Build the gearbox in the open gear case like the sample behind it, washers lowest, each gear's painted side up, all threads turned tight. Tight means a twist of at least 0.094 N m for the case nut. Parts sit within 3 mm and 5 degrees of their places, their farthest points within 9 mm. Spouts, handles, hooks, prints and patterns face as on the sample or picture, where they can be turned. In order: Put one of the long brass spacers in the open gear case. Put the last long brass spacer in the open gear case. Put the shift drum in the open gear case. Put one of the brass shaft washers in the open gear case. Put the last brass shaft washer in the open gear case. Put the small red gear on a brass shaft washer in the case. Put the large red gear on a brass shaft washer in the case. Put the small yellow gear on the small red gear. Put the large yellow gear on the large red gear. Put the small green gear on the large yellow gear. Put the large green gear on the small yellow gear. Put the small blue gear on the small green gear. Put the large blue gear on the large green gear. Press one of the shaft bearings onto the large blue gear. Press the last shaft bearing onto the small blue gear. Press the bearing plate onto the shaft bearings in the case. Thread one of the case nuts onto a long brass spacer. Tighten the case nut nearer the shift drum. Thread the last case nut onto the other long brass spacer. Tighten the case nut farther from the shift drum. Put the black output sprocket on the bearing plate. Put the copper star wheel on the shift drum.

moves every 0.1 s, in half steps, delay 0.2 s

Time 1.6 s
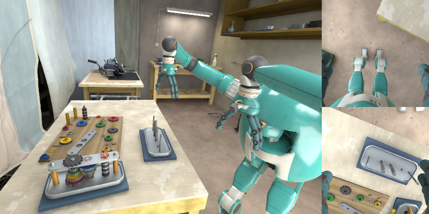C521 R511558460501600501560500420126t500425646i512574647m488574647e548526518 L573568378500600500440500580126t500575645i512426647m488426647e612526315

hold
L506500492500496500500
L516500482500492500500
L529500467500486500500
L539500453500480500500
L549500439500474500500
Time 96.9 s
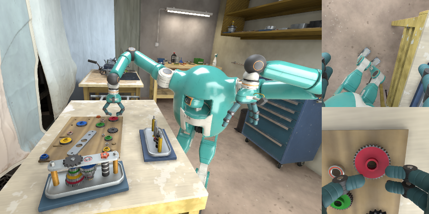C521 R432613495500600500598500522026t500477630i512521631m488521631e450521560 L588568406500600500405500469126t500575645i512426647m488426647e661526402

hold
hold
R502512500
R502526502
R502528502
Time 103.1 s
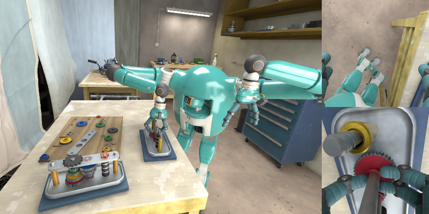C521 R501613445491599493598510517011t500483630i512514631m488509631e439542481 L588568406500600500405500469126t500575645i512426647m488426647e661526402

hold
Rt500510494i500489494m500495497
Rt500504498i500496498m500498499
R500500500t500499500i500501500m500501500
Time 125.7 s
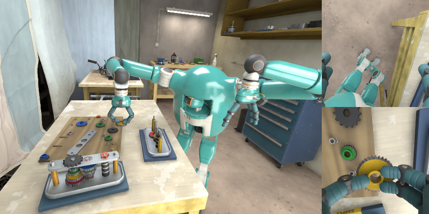C521 R464595439500600499599501515013t500484630i512515631m488513631e433533506 L588568406500600500405500469126t500575645i512426647m488426647e661526402

R606476518
R600478520500502500500
R588484518502502500500
R570492514502502498500
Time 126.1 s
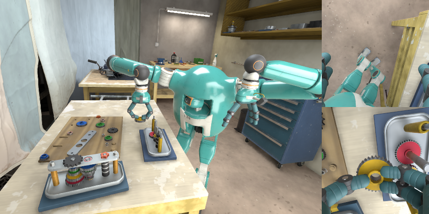C521 R486590443500600499599500514013t500484630i512515631m488513631e436530496 L588568406500600500405500469126t500575645i512426647m488426647e661526402

R550502509
R528504505
R512502502
R502500500
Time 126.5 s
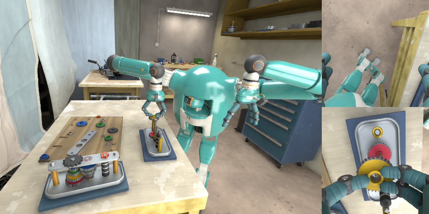C521 R500589445500600500599500513013t500484630i512515631m488513631e439530487 L588568406500600500405500469126t500575645i512426647m488426647e661526402

hold
hold
R500504498504498502500
R500508496506494504500
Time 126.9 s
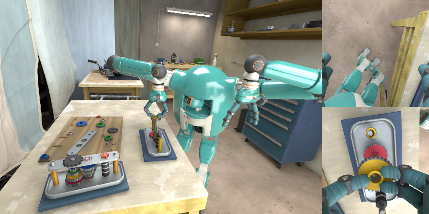C521 R501589445500600500599500513013t500484630i512515631m488513631e439530487 L588568406500600500405500469126t500575645i512426647m488426647e661526402

R500512498
R500512500502498502500
R500516500
R500522500
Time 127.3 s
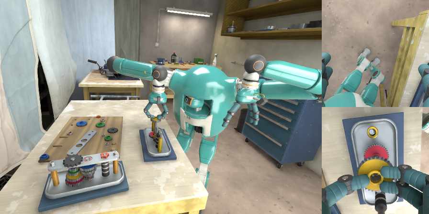C521 R501591445498600503599502516013t500484630i512515631m488513631e439531485 L588568406500600500405500469126t500575645i512426647m488426647e661526402

R500532500t500512493i500487492
R500540500
R500546500
R500548500e498520496
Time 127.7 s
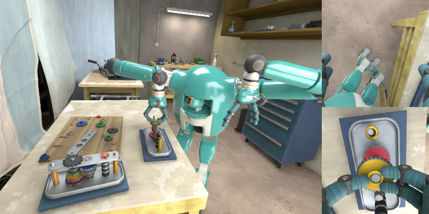C521 R501598445498600503599502516013t500484630i512515631m488513631e439535484 L588568406500600500405500469126t500575645i512426647m488426647e661526402

R500544500e500514496
R500536500e500514496
R500526500
R500516502
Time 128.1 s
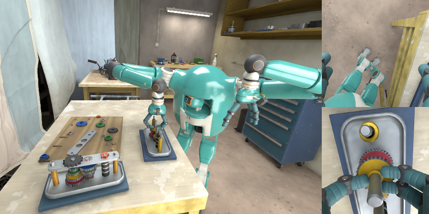C521 R501607445498600503599502516013t500484630i512515631m488513631e439539482 L588568406500600500405500469126t500575645i512426647m488426647e661526402

R498506500
hold
hold
hold
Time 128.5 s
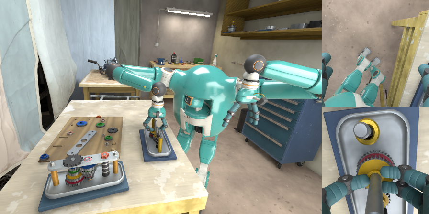C521 R501610445498600503599502516013t500484630i512515631m488513631e439540482 L588568406500600500405500469126t500575645i512426647m488426647e661526402

Rt500506497i500493496m500494497
R500498500t500499500i500499500m500499500
R500496500t500498500i500501500m500502500
R500494500t500497500i500503500m500503500
R500480500t500496500i500505500m500505500
R500462502t500492500i500509500m500510500
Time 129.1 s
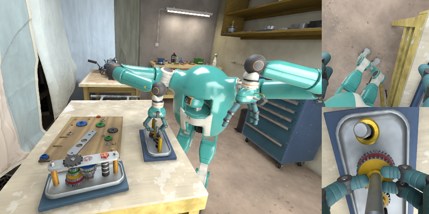C521 R501609445498600503599502516015t500482630i512515631m488513631e439540482 L588568406500600500405500469126t500575645i512426647m488426647e661526402

R500438502t500488501i500513500m500514500
R500420500
R496420498
R488434498t500498500
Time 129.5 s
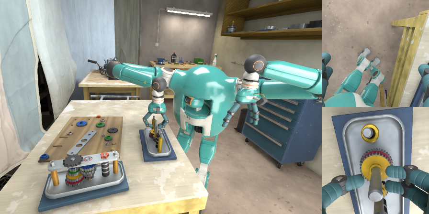C521 R500597445498600503599502516039t500471631i512527631m488527631e439534484 L588568406500600500405500469126t500575645i512426647m488426647e661526402

R468466497t500500499
R446496493
R426524488500500500500
R414540486498500500500
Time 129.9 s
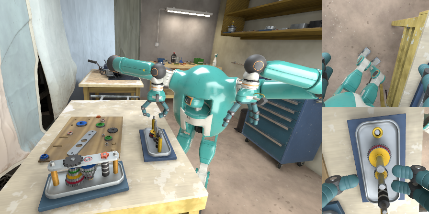C521 R496588445498600503599502516043t500469630i512530631m488529631e437531490 L588568406500600500405500469126t500575645i512426647m488426647e661526402

R406548486e481512560
R402550484498500498500
R402548484
R402550486498500500500
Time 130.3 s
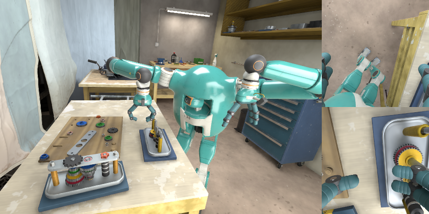C521 R477597442499600503599501516043t500469630i512530631m488529631e434534502 L588568406500600500405500469126t500575645i512426647m488426647e661526402

R404548486
R404548484496498500500
R412544486
R426536488
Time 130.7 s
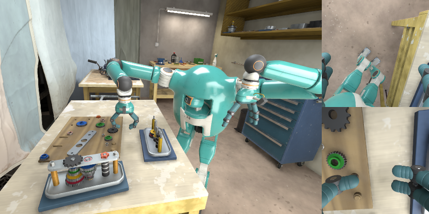C521 R456607439500600502599500516043t500469630i512530631m488529631e432538508 L588568406500600500405500469126t500575645i512426647m488426647e661526402

R446526491
R464518493
R482510496
hold
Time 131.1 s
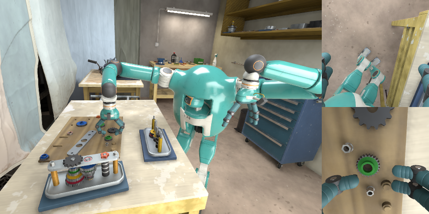C521 R441615437500600500599500516043t500469630i512530631m488529631e432540509 L588568406500600500405500469126t500575645i512426647m488426647e661526402

hold
hold
R502506506
R502514510
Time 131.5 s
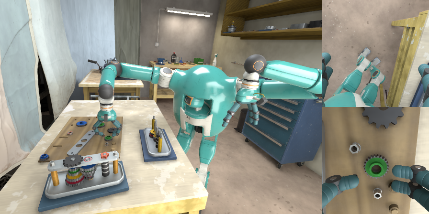C521 R441615437500600500599500517043t500469630i512530631m488529631e432541509 L588568406500600500405500469126t500575645i512426647m488426647e661526402

R502522508
R502524502
R502520500
R500516500
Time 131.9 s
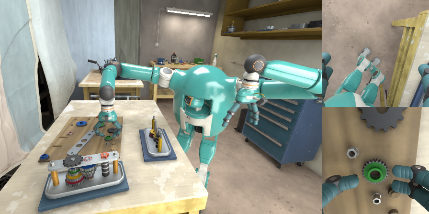C521 R441619438500600500599500517043t500469630i512530631m488529631e431542509 L588568406500600500405500469126t500575645i512426647m488426647e661526402

hold
hold
hold
Rt500506500i500494500m500495500
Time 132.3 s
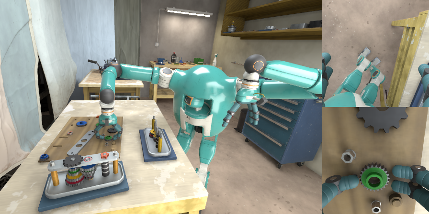C521 R441621438500600500599500517043t500469630i512530631m488529631e431543509 L588568406500600500405500469126t500575645i512426647m488426647e661526402

hold
Rm500495500
Rt500503500i500494500m500495500
Ri500494500m500495500
Rt500498499i500499499m500499499
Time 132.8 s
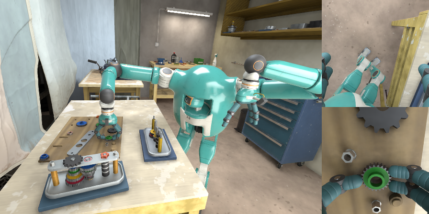C521 R441621438500600500599500517033t500474630i512525631m488524631e431542509 L588568406500600500405500469126t500575645i512426647m488426647e661526402

Rt500502498i500497498m500497498
Rt500506496i500495497m500495497
Rt500509496i500493497m500494497
Rt500507497i500494497
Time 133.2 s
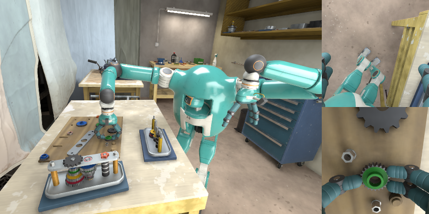C521 R441621438500600500599500517031t500474629i512522631m488522630e431542509 L588568406500600500405500469126t500575645i512426647m488426647e661526402

R502494500t500510497i500492497m500492497e500490500
R504482500
R514466502i500491497m500491497
R532452505
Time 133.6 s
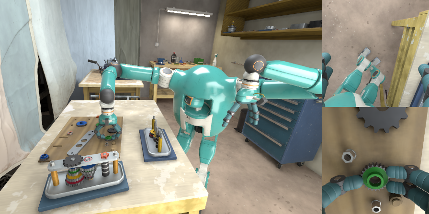C521 R441621438500600500599500517029t500475629i512522630m488522630e431541509 L588569406500600500405500469126t500575645i512426647m488426647e661526402

R554446507500498500500
R578446512500496500500
R594450512500496500500
R600454514500496500500
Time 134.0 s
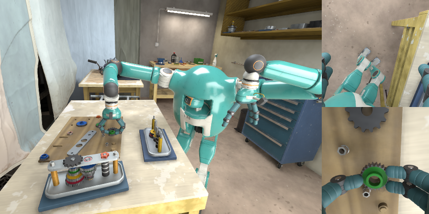C521 R450610439500600500598500517029t500475630i512521631m488521631e432537510 L588568406500600500405500469126t500575645i512426647m488426647e661526402

R602454514500494498500
R602454514e511482460
R602456514502496498500
R602456514502496500500
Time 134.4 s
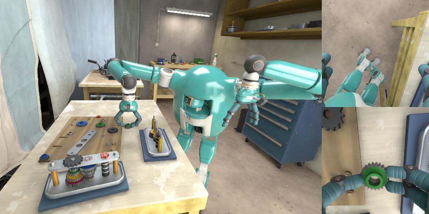C521 R474599442500600499598500521029t500475630i512521631m488521631e433534505 L588568406500600500405500469126t500575645i512426647m488426647e661526402

R596460512500496500500
R586468510500496498500
R568482510500496498500t500511494m500492497
R546498507
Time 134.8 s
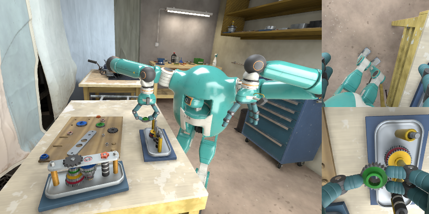C521 R494591445499600500597501524029t500475630i512521631m488521631e437532492 L588568406500600500405500469126t500575645i512426647m488426647e661526402

R526506505
hold
R502502500
hold
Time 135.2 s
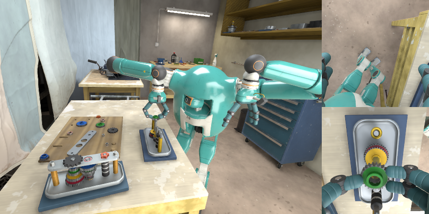C521 R501591446500600500597500525029t500475630i512521631m488521631e439532487 L588568406500600500405500469126t500575645i512426647m488426647e661526402

hold
R500502498500502504500
R500506496498506508500e508492486
R500510498
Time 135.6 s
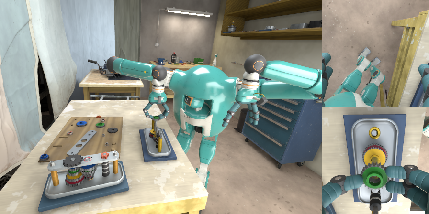C521 R501591446499600500597501524029t500475630i512521631m488521631e439532486 L588568406500600500405500469126t500575645i512426647m488426647e661526402

R500512500500502502500
R500518500
R500526500
R500536500
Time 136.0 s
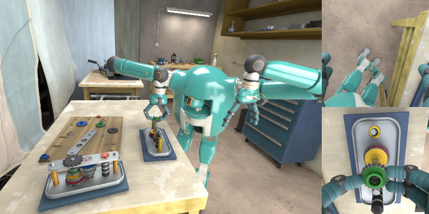C521 R501594445496600499597504522029t500475630i512521631m488521631e439532484 L588568406500600500405500469126t500575645i512426647m488426647e661526402

R500542500
R500542500
R500538500
R500530500
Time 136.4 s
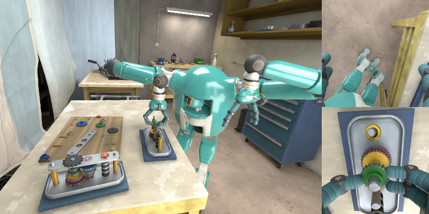C521 R501602445496600499597504522029t500475630i512521631m488521631e439537483 L588568406500600500405500469126t500575645i512426647m488426647e661526402

R500520500
R500510500
hold
hold
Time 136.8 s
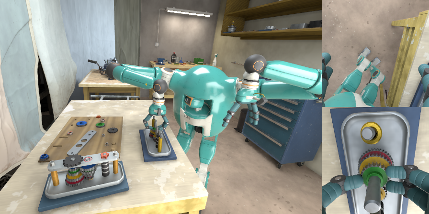C521 R501607445496600499597504522029t500475630i512522631m488522631e439539483 L588568406500600500405500469126t500575645i512426647m488426647e661526402

Rt500508496i500494497m500494498
Rt500503499i500498499m500498499
Rt500499500i500501500m500501500
Rt500498500i500502500m500502500
Rt500496500i500504500m500504500
Rt500496500i500504500m500504500
Rt500498500i500504500
Ri500502500m500502500
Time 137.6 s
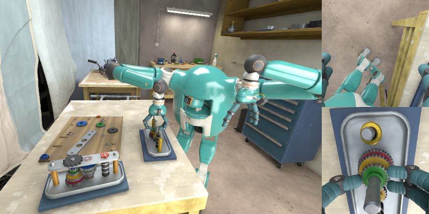C521 R501607445496600499597504522035t500472630i512524631m488524631e439540483 L588568406500600500405500469126t500575645i512426647m488426647e661526402

R500498500t500501500
R500488500
R500474500
R500456500500500498500
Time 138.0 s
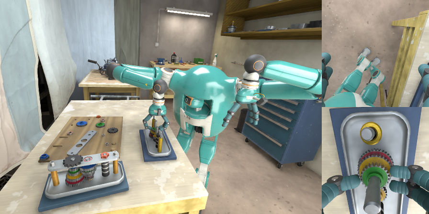C521 R501607445496600499597504522038t500472630i512527631m488527631e439539483 L588568406500600500405500469126t500575645i512426647m488426647e661526402

R498444500500500496500
R498440502502500496500e500464516
R500444500502500496500
R500454500
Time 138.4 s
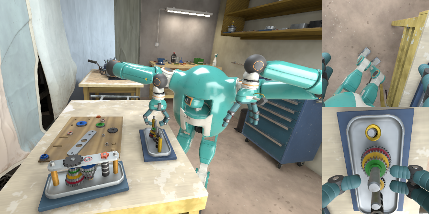C521 R501597445498600499597502522037t500472630i512527631m488527631e439533486 L588568406500600500405500469126t500575645i512426647m488426647e661526402

R500470500
R500484500500500498500
hold
R500500500
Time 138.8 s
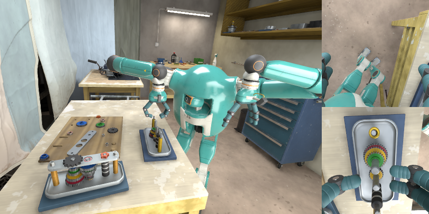C521 R501588445500600500597500522037t500472630i512527631m488527631e439530487 L588569406500600500405500469126t500575645i512426647m488426647e661525402

hold
R498500500t500505500i500495500m500495500
R482506506
R464512511i500494500m500495500
R446518517t500503500i500495500m500495500
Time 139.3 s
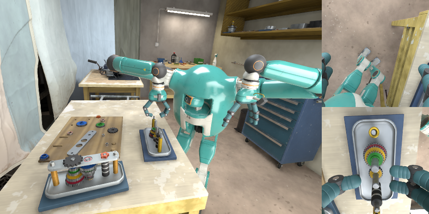C521 R500588446500600500597500522033t500474630i512525631m488525631e438530489 L588568406500600500405500469126t500575645i512426647m488426647e661525402

R431522522
R417526528t500502500
R409528530t500499499i500498499m500499499
R407530530500502502500t500502498i500497498m500497498
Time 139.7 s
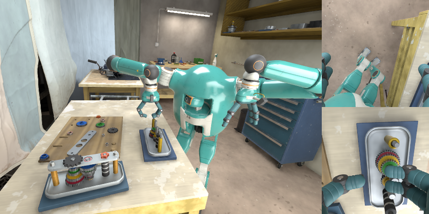C521 R488592450501600500597499522024t500478630i512519631m488519631e434532505 L588568406500600500405500469126t500575645i512426647m488426647e661525402

R407530530t500501500i500500499m500501500
R405530530m500501501
R405528530i500502501
R407528530
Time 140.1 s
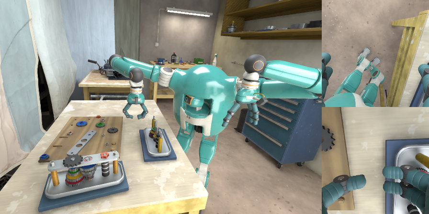C521 R468599456500600500598500522021t500479629i512518630m488518630e433531524 L588568406500600500405500469126t500575645i512426647m488426647e661525402

R407530530
R405530530
R407528530
R407528532
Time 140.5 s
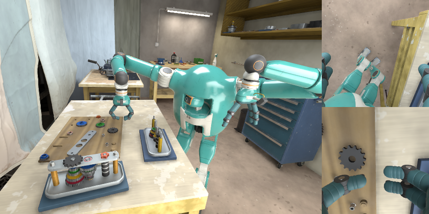C521 R448605463500600500598500521022t500479630i512519631m488519631e436528536 L588568406500600500405500469126t500575645i512426647m488426647e661525402

R411528530
R419526526
R434522520
R452516515500502500500
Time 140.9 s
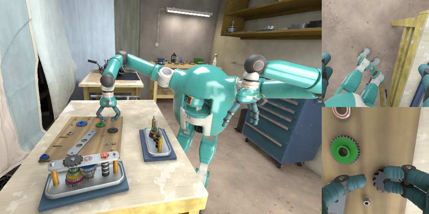C521 R428611470500600500598500521022t500479630i512519631m488519631e437527540 L588568406500600500405500469126t500575645i512426647m488426647e661525402

R468510511
R482504506
R494502502500500502500
R500500500
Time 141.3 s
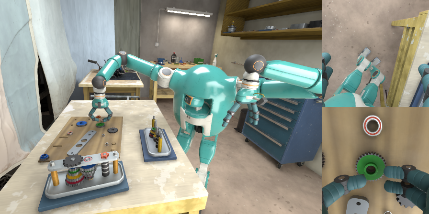C521 R419614473501600500598499521022t500479630i512519631m488519631e437527540 L588568406500600500405500469126t500575645i512426647m488426647e661525402

hold
R500502500
R500512498
R500522498
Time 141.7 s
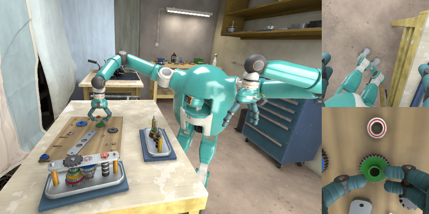C521 R419614473500600500598500521022t500479630i512519631m488519631e437527540 L588568406500600500405500469126t500575645i512426647m488426647e661525402

R500524500
R500520500
R500512500
hold
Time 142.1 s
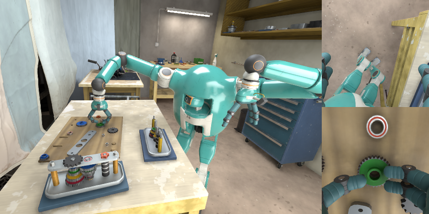C521 R419619473500600500598500521022t500479630i512519631m488519631e436529539 L588568406500600500405500469126t500575645i512426647m488426647e661525402

hold
hold
Rt500506500i500495500m500495500
hold
Rt500501500i500495500m500494500
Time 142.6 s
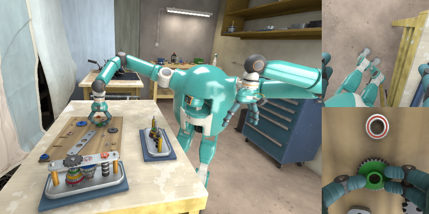C521 R419619473500600500598500521020t500480630i512518631m488518631e436529539 L588568406500600500405500469126t500575645i512426647m488426647e661525402

Rt500498500i500495500m500494500
Rt500501499i500498499m500498499
Rt500507496i500496497m500497497
Rt500510494i500495496m500496496
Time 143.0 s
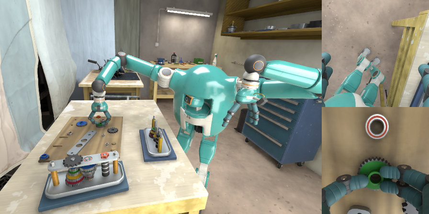C521 R419619473500600500598500521014t500482630i512513631m488512631e436529539 L588568406500600500405500469126t500575645i512426647m488426647e661525402

Rt500509496m500495497
R500494500t500509496i500492497m500493497
R502482498
R512466494i500492495m500492496
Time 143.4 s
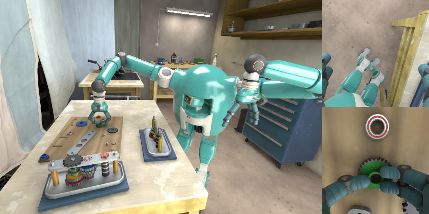C521 R419619473500600500598500521012t500484629i512514631m488514631e436529539 L588568406500600500405500469126t500575645i512426647m488426647e661525402

R526454489i500491495
R548450479t500509495
R571454470t500510494i500490494m500491495
R585462462t500512493i500489493m500490494
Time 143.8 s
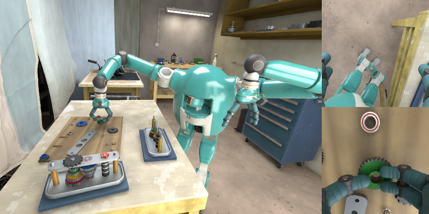C521 R424611470500600500598500521012t500484629i512514631m488513631e437527540 L588568406500600500405500469126t500575645i512426647m488426647e661525402

R593468458
R597472456500498498500
R597472456
R595472456
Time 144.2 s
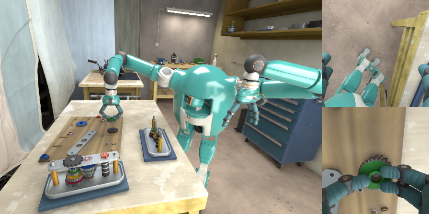C521 R443603462500600500598500521012t500484629i512514631m488513631e435529534 L588568406500600500405500469126t500575645i512426647m488426647e661525402

R595472456e488516430
R597472458
R597470458
R595472458
